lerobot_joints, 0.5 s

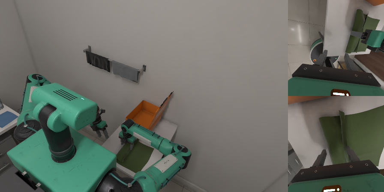R joints 71 18 -93 101 70 -84 83, 496 10 34, 0 0 -100, 2 -100 0, 67. L joints 96 55 -116 130 -94 50 -108, 422 157 114, 0 -38 -93, 1 -93 38, 58. Torso joints 654. Base. Camera -138 -368 1063, 72 33 -61, 49 -87 10
{"right_j1.pos": 70.9, "right_j2.pos": 18.1, "right_j3.pos": -93.3, "right_j4.pos": 100.6, "right_j5.pos": 70.1, "right_j6.pos": -84.4, "right_j7.pos": 83.1, "right_grip.pos": 61, "left_j1.pos": 95.9, "left_j2.pos": 55.2, "left_j3.pos": -116.3, "left_j4.pos": 129.6, "left_j5.pos": -94.3, "left_j6.pos": 50.2, "left_j7.pos": -107.5, "left_grip.pos": 53, "t1.pos": 653.8, "forward.pos": 0.0, "left.pos": 0.0, "turn_left.pos": 0.0}

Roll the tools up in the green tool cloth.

{"right_j1.pos": 70.6, "right_j2.pos": 18.0, "right_j3.pos": -93.3, "right_j4.pos": 100.3, "right_j5.pos": 69.9, "right_j6.pos": -84.4, "right_j7.pos": 83.0, "right_grip.pos": 61, "left_j1.pos": 95.9, "left_j2.pos": 55.2, "left_j3.pos": -116.3, "left_j4.pos": 129.5, "left_j5.pos": -94.2, "left_j6.pos": 50.2, "left_j7.pos": -107.6, "left_grip.pos": 53, "t1.pos": 653.6, "forward.pos": 0.0, "left.pos": -0.1, "turn_left.pos": 0.0}
